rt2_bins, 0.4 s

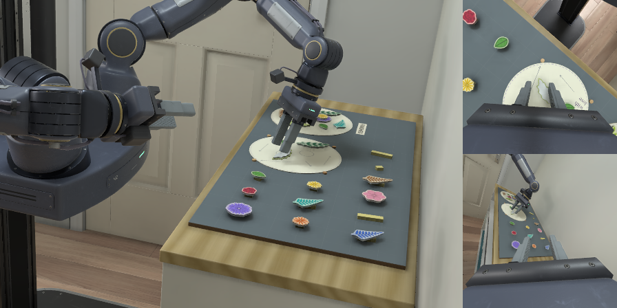R 380 -301 251, 52 83 -20, 71 -28 65, 40. L 476 158 49, -27 -18 -95, -58 81 1, 35. Base. Camera 724 -1320 653, -22 89 -39, 96 27 8

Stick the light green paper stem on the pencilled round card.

0 148 179 88 86 98 134 196 130 138 129 131 124 174 174 128 128 128
